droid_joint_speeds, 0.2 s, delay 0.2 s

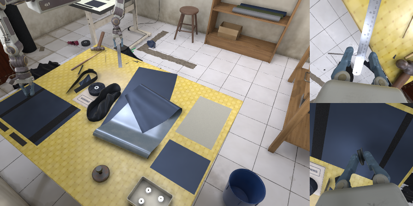R joints 112 37 -9 97 8 9 9, 349 -466 102, 23 -25 -94, -74 -68 0, 11. L joints 84 59 27 115 5 24 -98, 252 271 36, 24 -20 -95, -64 -76 0, 38. Torso joints 590. Base. Camera 1388 -624 846, -45 53 -72, 76 65 0

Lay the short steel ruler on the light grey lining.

[0.00, 0.00, 0.00, 0.00, 0.00, 0.00, 0.00, 1.00, -0.09, -0.04, 0.00, -0.05, -0.08, 0.00, -0.02, 0.48, 0.000, 0.000, 0.000, 0.00]
